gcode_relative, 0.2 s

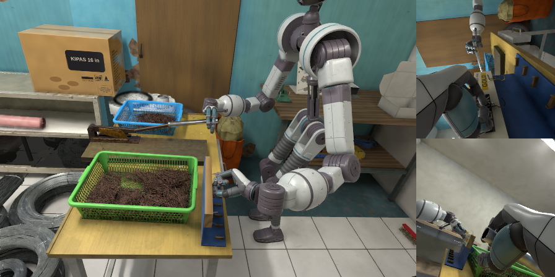R 500 125 147, 1 87 -50, 17 49 86, 25, tips 21 35 153, 30 80 154, 6 81 154. L 529 566 137, 88 -18 -44, 12 98 -17, 0, tips 24 -46 133, 28 -70 135, 9 -55 82. Base. Camera 634 1310 816, -8 -85 -53, -100 5 8

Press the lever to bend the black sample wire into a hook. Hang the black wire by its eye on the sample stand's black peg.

T1 G91 G1 X0.0 Y0.0 Z0.0 A0.0 B0.0 C0.0 S25.0
T2 G91 G1 X-2.6 Y0.6 Z-4.7 A0.0 B0.0 C0.0 S0.5
